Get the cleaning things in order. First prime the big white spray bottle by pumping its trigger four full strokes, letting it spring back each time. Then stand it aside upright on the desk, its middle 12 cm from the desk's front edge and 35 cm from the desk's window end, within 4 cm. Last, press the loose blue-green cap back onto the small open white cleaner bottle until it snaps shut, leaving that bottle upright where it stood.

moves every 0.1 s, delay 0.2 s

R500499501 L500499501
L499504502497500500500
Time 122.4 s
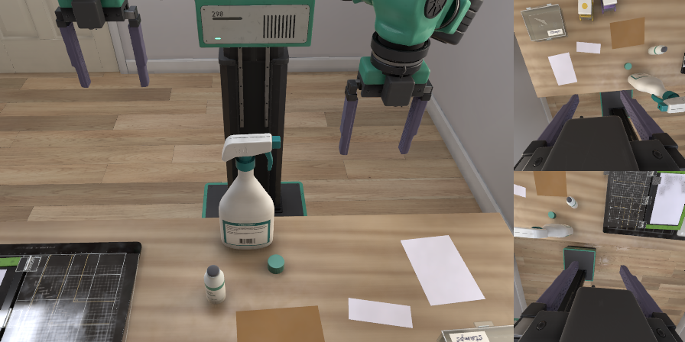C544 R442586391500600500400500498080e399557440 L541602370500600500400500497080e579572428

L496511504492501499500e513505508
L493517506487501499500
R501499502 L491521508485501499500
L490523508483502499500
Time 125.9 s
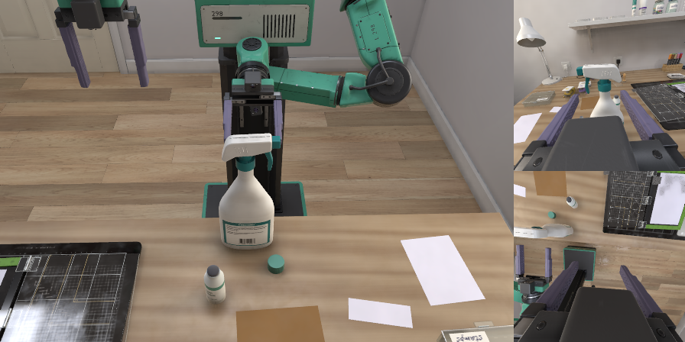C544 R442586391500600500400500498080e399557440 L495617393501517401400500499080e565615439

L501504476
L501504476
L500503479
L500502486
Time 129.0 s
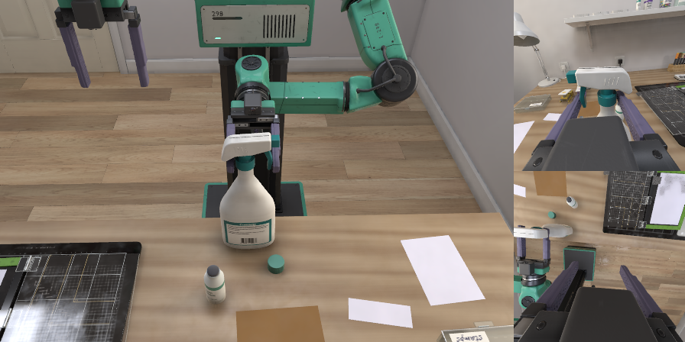C544 R442586391500600500400500498080e399557440 L495620379501518402400500499054e567614439

hold
L501499501499501500518
hold
hold
hold
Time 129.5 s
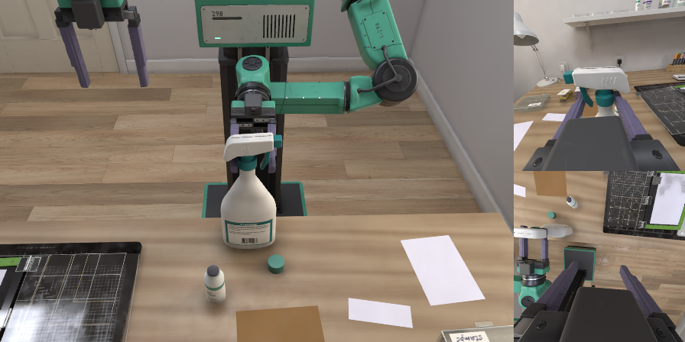C544 R442586391500600500400500498080e399557440 L496620379500517402400499500053e568614439

hold
hold
L500500501500500500473
hold
hold
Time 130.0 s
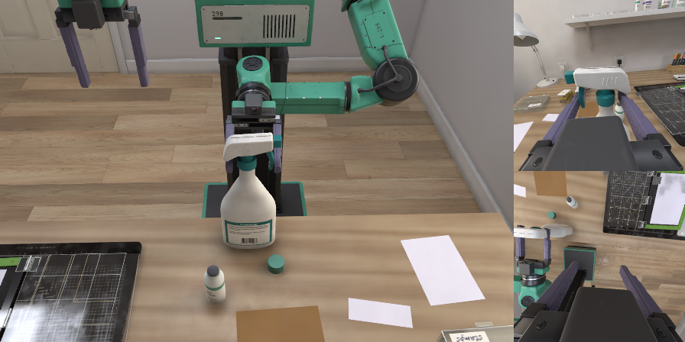C544 R442586391500600500400500498080e399557440 L496620378500517401400500500071e568614439

L501499501
L501499501500500499527
hold
hold
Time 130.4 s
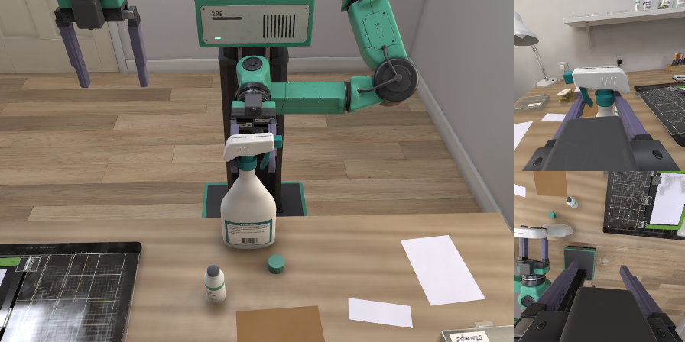C544 R442586391500600500400500498080e399557440 L496620378500517401400499500053e568614439

hold
hold
hold
hold
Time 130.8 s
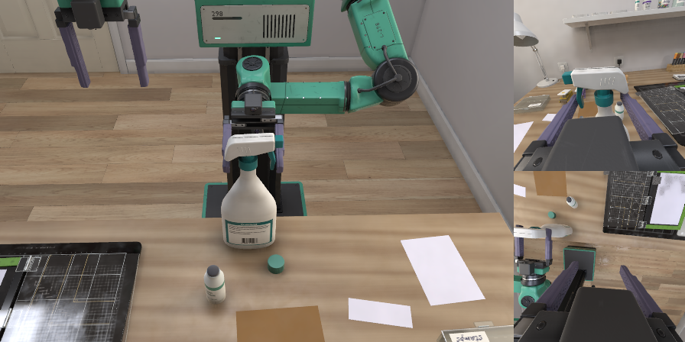C544 R442586391500600500400500498080e399557440 L496620379500517402400500500080e568614439

L500506501
L500513501
L500514501
L499510502500500500472
L496505502e495500497
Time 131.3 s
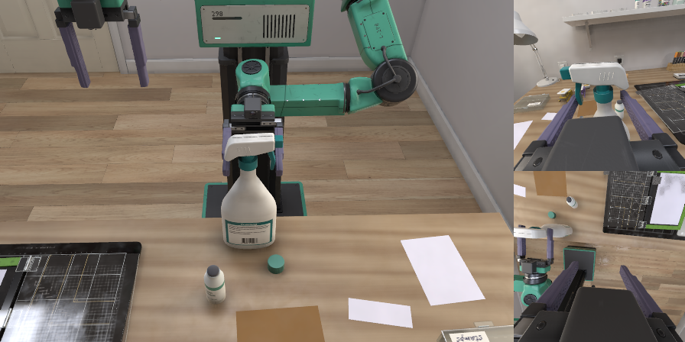C544 R442586391500600500400500498080e399557440 L495623378500517401400500500080e568615440

L494501502
hold
hold
hold
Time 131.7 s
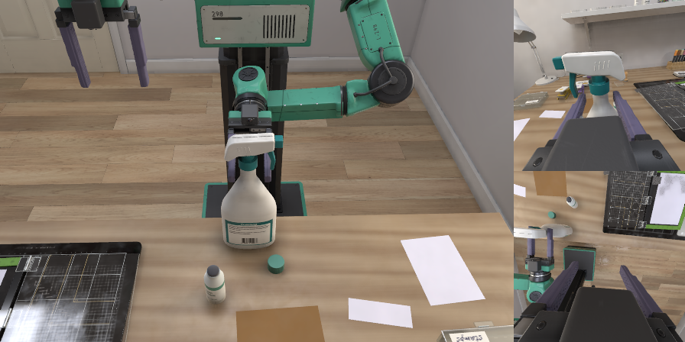C544 R442586391500600500400500498080e399557440 L494626379500517401400500500052e566615440

L501499501500500501460
hold
hold
hold
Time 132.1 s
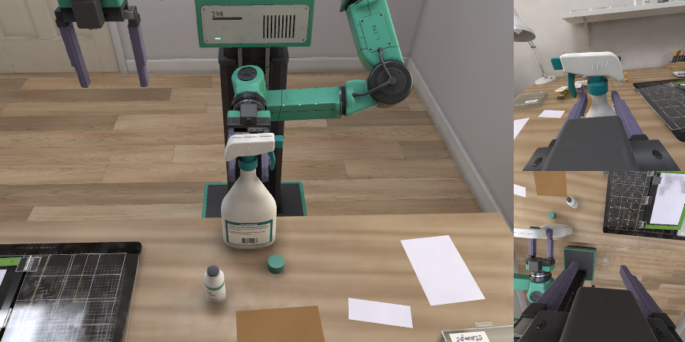C544 R442586391500600500400500498080e399557440 L493626379500517402400500500032e566615440

L501495501
L501487501
L500479501
L500476502
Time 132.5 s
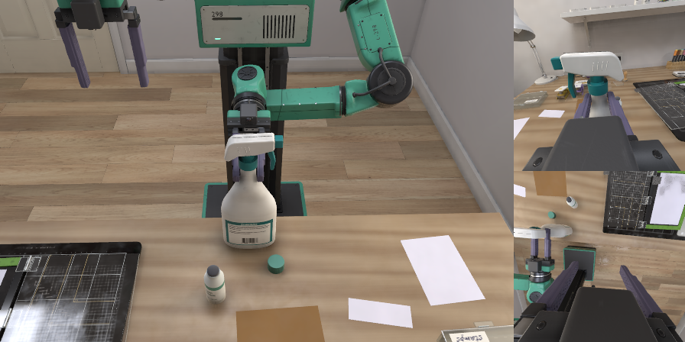C544 R442586391500600500400500498080e399557440 L494625379500518402400500500030e566615440

L501479502
L501488502
hold
hold
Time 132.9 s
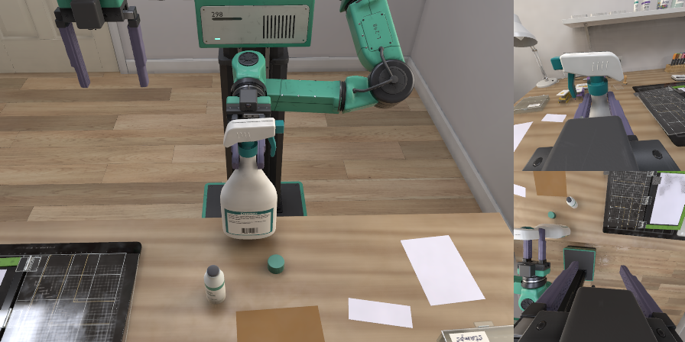C544 R442586391500600500400500498080e399557440 L493617379500518402400500500030e565614438

hold
L508497499499500500504
L517497497e516493502
L531497493e529488506
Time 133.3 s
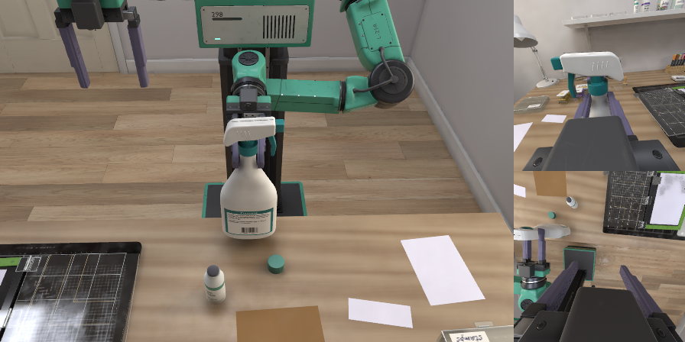C544 R442586391500600500400500498080e399557440 L494617379500518402400500500030e565614438

L543497490499499499500e539484512
L550497488e543480517
L552497487e543477521
L553497487499498500500e540475524
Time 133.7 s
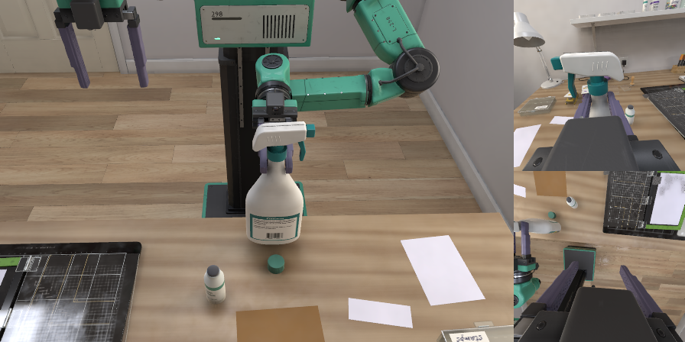C544 R442586391500600500400500498080e399557440 L508617375500518402400500500030e577610442

L552497487e535474526
L548500488499498499500e529476526
L543503489e521479522
L533509493
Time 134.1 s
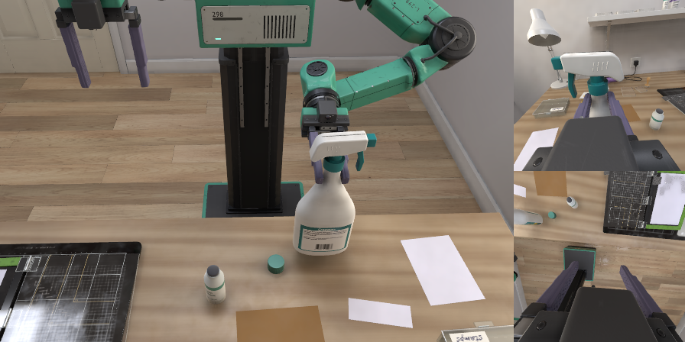C544 R442586391500600500400500498080e399557440 L531617368501517402400499499030e595599452

L522514496
L512514498
L506511500
L501506502
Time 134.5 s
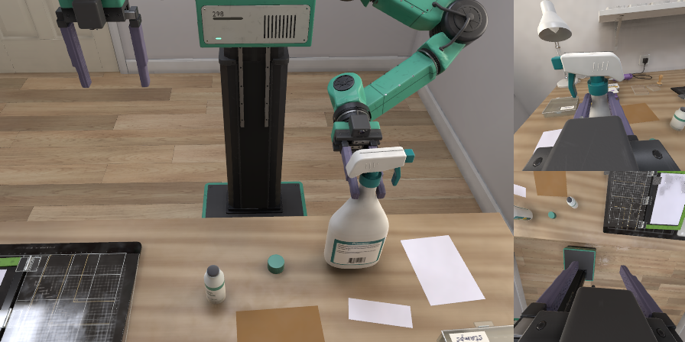C544 R442586391500600500400500498080e399557440 L543623365502517401400500498030e601593460

L500502502
hold
hold
hold
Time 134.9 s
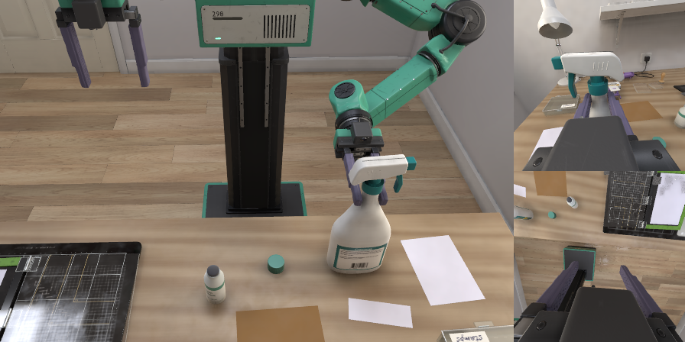C544 R442586391500600500400500498080e399557440 L544625365503517401400500497030e601593460

L500498501
hold
hold
hold
hold
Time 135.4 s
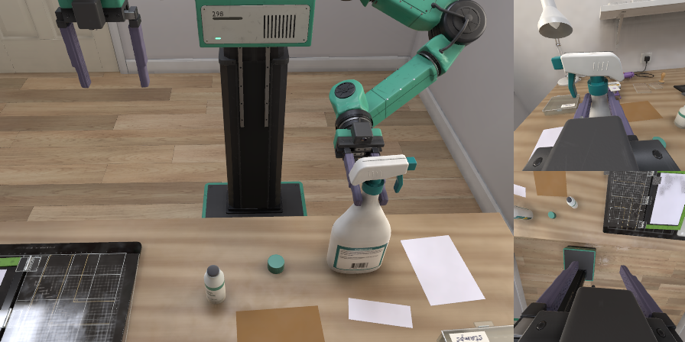C544 R442586391500600500400500498080e399557440 L544625365503517401400500497030e601593461

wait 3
L500498502499500500524
L500499501500500500500
hold
hold
L500500501
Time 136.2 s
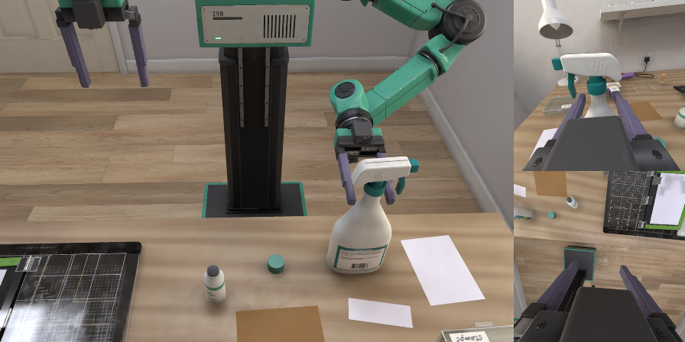C544 R442586391500600500400500498080e399557440 L544625365503517401400500497054e601593461

L500499508
L499498518
L499496530500501500500
L499493540
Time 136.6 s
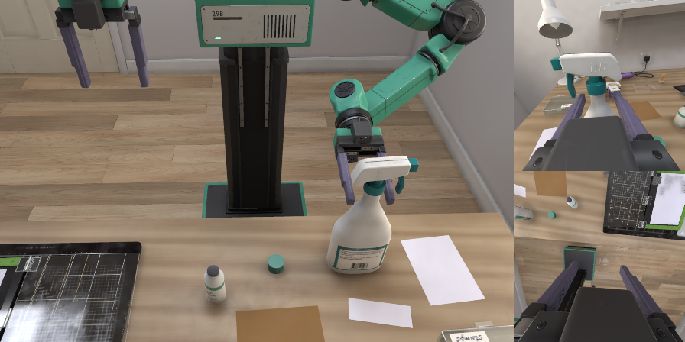C544 R442586391500600500400500498080e399557440 L544625366503517402400500497054e602593461

L491500537503501500500
L477513525508502500500
L465525511513503500500
L458532502516503499500e479527471
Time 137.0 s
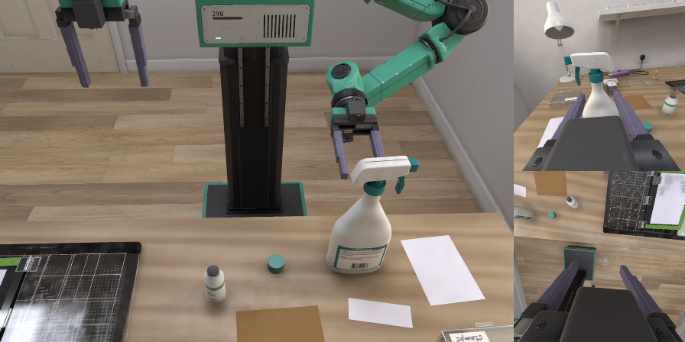C544 R442586392500600500400500498080e399557440 L542624380501519402400500499054e604591467

L456535496518504499500
L458536492519504499500
L462536486519504499500
L466535479519505499500
